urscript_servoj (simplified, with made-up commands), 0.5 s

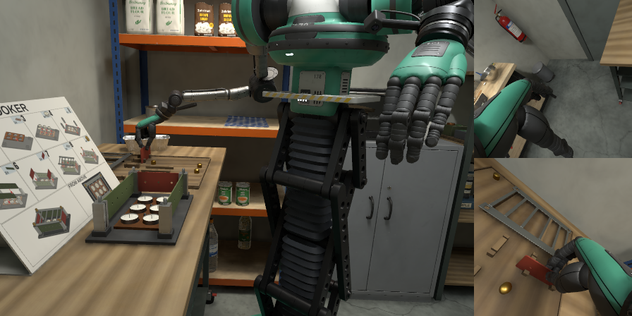R joints -41 12 50 106 28 -46 14, 156 -613 920, 3 -4 -100, 62 -78 5, 0, tips 15 43 123, 23 53 125, 6 53 125, -9 40 59, -21 40 54. L joints -13 48 15 130 42 -79 20, 393 336 1113, 0 1 -100, -100 1 0, 96, tips 15 12 123, 21 -106 124, 4 -106 125, -13 -107 122, -28 -104 102. Torso joints 461. Base. Camera 852 445 1191, -74 -63 -24, -66 75 3
right: servoj([-0.7127, 0.2096, 0.8662, 1.8509, 0.4861, -0.7973, 0.2465])
right: rq_move(255)
right: set_thumb([0.015, 0.043, 0.123])
right: set_index([0.023, 0.053, 0.125])
right: set_middle([0.006, 0.053, 0.125])
right: set_ring([-0.009, 0.040, 0.059])
right: set_little([-0.021, 0.040, 0.054])
left: servoj([-0.2329, 0.8338, 0.2668, 2.2711, 0.7351, -1.3760, 0.3444])
left: rq_move(0)
left: set_thumb([0.015, 0.012, 0.123])
left: set_index([0.021, -0.106, 0.124])
left: set_middle([0.004, -0.106, 0.125])
left: set_ring([-0.013, -0.107, 0.122])
left: set_little([-0.028, -0.104, 0.102])
set_torso([0.461])
set_base([0.000, 0.000, 0.0000])

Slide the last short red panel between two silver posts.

right: servoj([-0.7850, 0.2265, 0.9356, 2.0680, 0.5515, -0.9607, 0.2693])
right: set_thumb([0.022, 0.086, 0.094])
right: set_index([0.018, 0.029, 0.112])
right: set_middle([0.004, 0.030, 0.110])
right: set_ring([-0.010, 0.042, 0.057])
right: set_little([-0.021, 0.041, 0.052])
left: servoj([-0.2320, 0.8340, 0.2660, 2.2702, 0.7352, -1.3757, 0.3443])
set_base([0.000, 0.000, 0.0002])
